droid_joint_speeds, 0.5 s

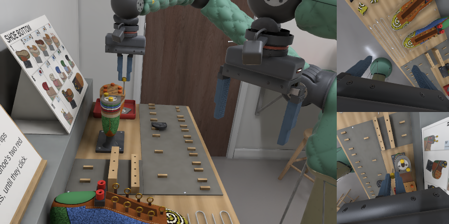R joints -10 121 13 103 -61 84 -31, 647 -586 252, 0 0 -100, 75 -66 0, 13. L joints 115 14 -91 82 -67 98 -110, 769 -116 318, 0 0 -100, 0 -100 0, 110. Torso joints 529. Camera 1215 81 524, -70 -59 -40, -67 73 10

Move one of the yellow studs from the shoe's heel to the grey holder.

[-0.46, 0.16, 0.15, 0.02, 0.00, -0.36, 0.14, 1.00, 0.00, 0.00, 0.00, 0.00, 0.00, 0.00, 0.00, 0.00, 0.000]
